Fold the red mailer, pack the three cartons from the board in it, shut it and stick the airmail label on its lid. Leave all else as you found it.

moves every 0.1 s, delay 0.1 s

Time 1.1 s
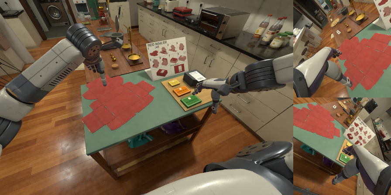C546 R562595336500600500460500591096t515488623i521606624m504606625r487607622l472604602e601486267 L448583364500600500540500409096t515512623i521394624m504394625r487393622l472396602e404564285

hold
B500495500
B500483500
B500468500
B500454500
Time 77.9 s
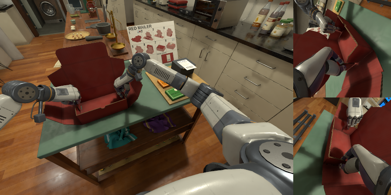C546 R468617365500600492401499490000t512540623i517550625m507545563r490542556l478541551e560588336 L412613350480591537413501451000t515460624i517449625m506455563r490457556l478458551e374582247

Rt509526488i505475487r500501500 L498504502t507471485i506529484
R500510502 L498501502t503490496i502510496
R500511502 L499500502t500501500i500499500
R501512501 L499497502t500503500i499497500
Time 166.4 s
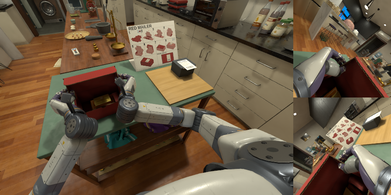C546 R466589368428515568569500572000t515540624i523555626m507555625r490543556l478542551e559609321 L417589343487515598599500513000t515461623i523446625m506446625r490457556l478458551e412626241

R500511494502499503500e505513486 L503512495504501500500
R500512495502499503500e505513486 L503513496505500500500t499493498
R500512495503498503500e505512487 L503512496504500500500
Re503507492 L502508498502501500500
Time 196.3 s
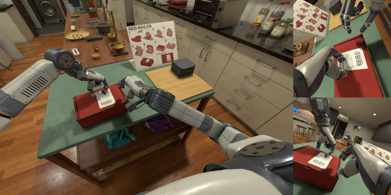C546 R474594352446578530463445575031t515524624i524570625m506570625r490540566l479539560e581613310 L441603356490599489434485427032t515477625i524429625m506430625r490460566l478461559e391569276

R497508525469494497500
R491515520473496496500 Lm499498502
R488523515479498496500 L496509500i500498502
R491526508489499497500 L495506500
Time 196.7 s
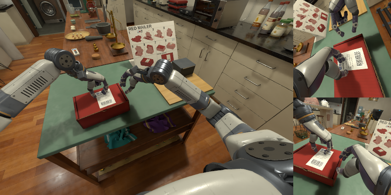C546 R473598360449585488454484587031t515524624i524570625m506570625r490540566l479539560e577604321 L441603356490599489434485427032t515477625i524430625m506430625r490460566l478461559e391569276

R495522503496500498500 L498504496m500498501
R498512501 L504504486
Rt497500500 L510505477
R498509500500500500500t495500500 L512505474i501499500m501501500
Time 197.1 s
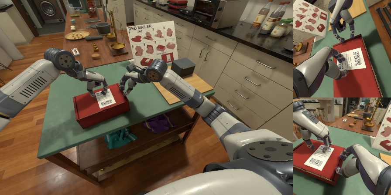C546 R471604362451585479453494588031t519524624i524570625m506570625r490540566l479539560e574604322 L442603354489599488434484427033t515477625i523429626m506428626r490460566l478461559e390569275

L513505474
Rt494500500 L513505474i501500499m500501499
Rt493500500 L514504480
Rt492500500m500501500 L518504495
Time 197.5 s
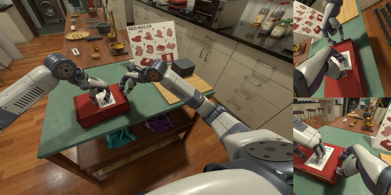C546 R471604362451584479453495588031t519524624i524570625m506570625r490540566l479539560e574604322 L448603343489599488434484426032t515477625i524430626m506430626r490460566l478461559e386571270

L517503511
Rt492500500 L503502523
L489501530
Rt491500500 L482501533i500497501
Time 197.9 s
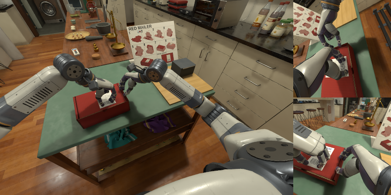C546 R471604362450584479453495588031t518524624i524570625m506570625r490540566l479539560e574604322 L453603345489599487434483427030t515477625i524432625m506431625r490460566l478461559e390571274

L482501533i500496501e510492510
Rt490500500 L482501533e512491512
L481501526e508492508
L477502509e496497498
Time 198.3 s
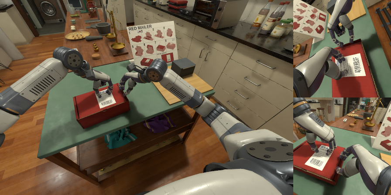C546 R471603362450584479453495588031t517524624i524570625m506570625r490540566l479539560e574604322 L446603358489599487434483427032t515477625i524430625m506430625r490460566l478461559e395568279

Rt489499500 L474503495
L472503488
L479504485i499501500
L495504479i499502500
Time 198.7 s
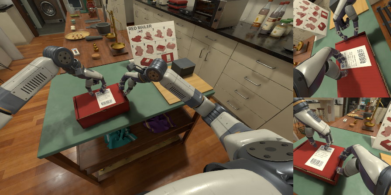C546 R471603362450584479453495588031t516524625i524570625m506570625r490540566l479539560e574604322 L437602358489599488434483427033t515477625i524427626m506430625r490460566l478461559e391568276

Rt489499499 L509504473
L515504470i500502500
L515504471i501501500
Rt489499499 L515504471
